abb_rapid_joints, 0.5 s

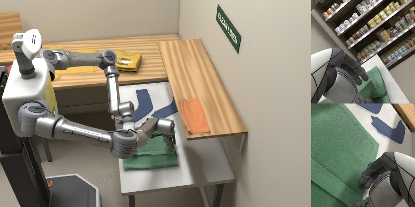R joints 75 37 -93 83 82 -37 -25, 715 -78 803, 20 -23 -95, 12 97 -21, 37, tips 14 24 134, 24 77 135, 6 77 135, -11 77 132. L joints 61 42 -100 109 37 0 20, 483 -62 803, 0 -42 -91, -1 91 -42, 36, tips 14 -24 134, 25 -77 135, 6 -77 136, -11 -77 131. Torso joints 730. Base. Camera 443 -1324 2194, 12 76 -64, 99 -15 0
T_ROB_R: MoveAbsJ [75.0,36.8,-93.3,83.1,82.3,-37.0,-24.6], vmax, fine, tool0;
T_ROB_R: g_MoveTo 36.5;
T_ROB_R: Set_thumb [14.3,24.3,133.8];
T_ROB_R: Set_index [24.5,77.2,134.8];
T_ROB_R: Set_middle [6.4,76.8,135.3];
T_ROB_R: Set_ring [-11.3,77.0,131.6];
T_ROB_L: MoveAbsJ [61.2,41.9,-99.9,108.7,37.1,0.0,20.2], vmax, fine, tool0;
T_ROB_L: g_MoveTo 36.4;
T_ROB_L: Set_thumb [14.3,-24.5,134.0];
T_ROB_L: Set_index [24.9,-77.0,135.4];
T_ROB_L: Set_middle [6.2,-77.2,135.6];
T_ROB_L: Set_ring [-11.3,-77.1,131.4];
Set_torso [729.7];
Set_base [0.0,0.0,0.0];

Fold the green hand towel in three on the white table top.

T_ROB_R: MoveAbsJ [74.1,45.0,-90.1,98.5,81.7,-33.4,-19.7], vmax, fine, tool0;
T_ROB_R: Set_thumb [14.3,24.2,133.9];
T_ROB_R: Set_index [24.5,76.3,135.8];
T_ROB_R: Set_middle [6.4,76.9,135.2];
T_ROB_R: Set_ring [-11.5,76.3,131.5];
T_ROB_L: MoveAbsJ [87.6,50.5,-123.6,114.7,44.4,2.7,26.9], vmax, fine, tool0;
T_ROB_L: Set_thumb [14.3,-24.3,134.2];
T_ROB_L: Set_index [25.3,-77.1,135.2];
T_ROB_L: Set_ring [-11.2,-77.5,131.8];
Set_base [0.2,0.0,0.0];
